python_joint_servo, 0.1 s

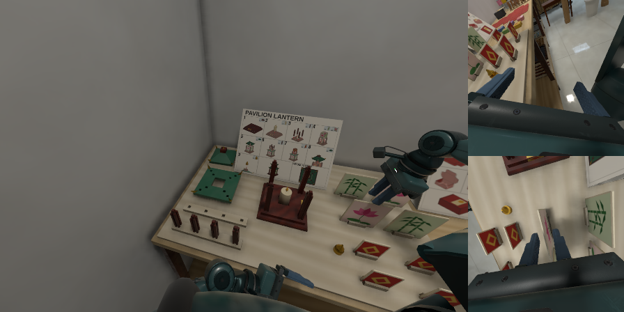R joints 74 101 -87 98 102 -72 -64, 326 -534 167, 11 18 -98, 85 -53 0, 26. L joints 13 7 -65 97 73 -59 77, 163 -195 58, -44 -81 -39, -60 58 -55, 110. Torso joints 430. Base. Camera 113 -22 590, 76 -20 -62, -26 -97 0
right.servo_j([1.288, 1.762, -1.513, 1.716, 1.784, -1.251, -1.115])
right.gripper.move(0.026)
left.servo_j([0.227, 0.117, -1.139, 1.698, 1.273, -1.024, 1.347])
left.gripper.move(0.110)
torso.move(0.430)
base.move(0.000, 0.000, 0.000)

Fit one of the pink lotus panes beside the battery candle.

right.servo_j([1.269, 1.747, -1.539, 1.701, 1.784, -1.207, -1.124])
left.servo_j([0.228, 0.116, -1.139, 1.696, 1.273, -1.024, 1.348])
